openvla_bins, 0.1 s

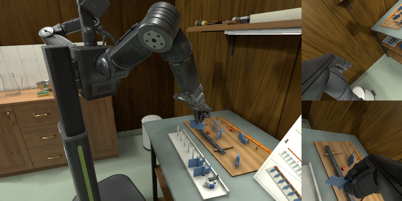R 222 95 793, 3 92 39, 73 -29 62, 6, tips 13 29 104, 20 47 106, 6 48 105, -8 34 53, -18 33 48. L -294 -386 1235, 4 93 36, -98 10 -15, 81, tips 13 10 103, 18 -89 104, 3 -90 105, -11 -90 102, -24 -88 86. Camera 1310, -4 -93 -36

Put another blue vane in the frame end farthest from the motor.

117 125 135 127 107 120 0 128 128 128 128 128 128 128 128 128 128 128 128 128 128 128 128 128 128 128 128 128 255 128 128 128 128 128 128 128 128 128 128 128 128 128 128 128
